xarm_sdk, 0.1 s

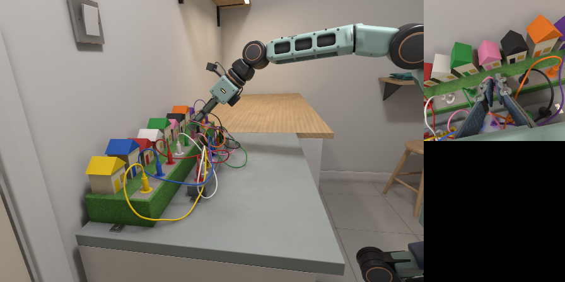R 787 -89 110, 71 1 -70, -1 -100 -2, 7. Base. Camera 559 659 303, 21 -93 -31, -98 -21 -5
arm.set_servo_cartesian([787.5, -88.7, 110.1, -178.0, -45.3, -1.7])
arm.set_gripper_position(45)
base.move(0.0, 0.0, 0.0)

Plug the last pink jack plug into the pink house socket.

arm.set_servo_cartesian([787.5, -88.6, 107.1, -178.0, -45.3, -1.7])
arm.set_gripper_position(131)
base.move(0.0, -0.1, 0.0)
